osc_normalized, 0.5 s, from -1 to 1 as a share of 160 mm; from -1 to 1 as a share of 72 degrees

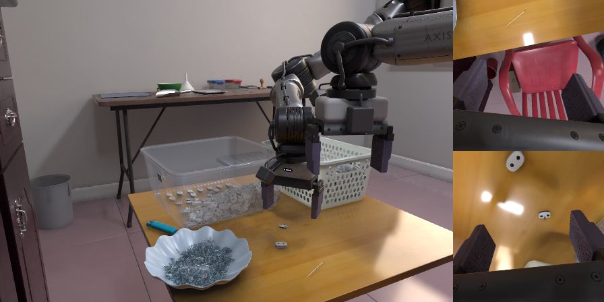R 513 -121 63, 0 0 -100, 58 -81 0, 94. L 526 40 200, 0 0 -100, -93 38 0, 94. Camera 906 428 350, -40 -89 -24, -91 41 -2

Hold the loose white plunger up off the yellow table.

[0.025, -0.016, -0.046, -0.002, 0.002, 0.006, -0.15, 0.000, 0.000, 0.000, 0.000, 0.000, 0.000, -1.00]
